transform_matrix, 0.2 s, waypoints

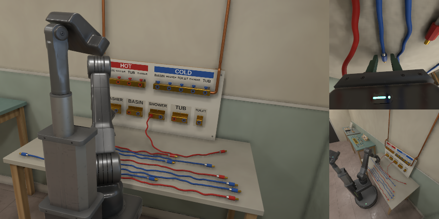R 505 305 819, 3 50 -87, -100 6 0, 36. Base. Camera -701 -380 1531, 92 19 -34, 23 -97 6
matrix: -0.051 -0.998 0.032 0.505 -0.865 0.060 0.498 0.305 -0.499 -0.003 -0.867 0.819; gripper: 0.036
base: 0.000 0.000 0.000

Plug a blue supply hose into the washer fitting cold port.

matrix: -0.052 -0.998 0.032 0.505 -0.865 0.061 0.498 0.306 -0.499 -0.002 -0.867 0.818; gripper: 0.000
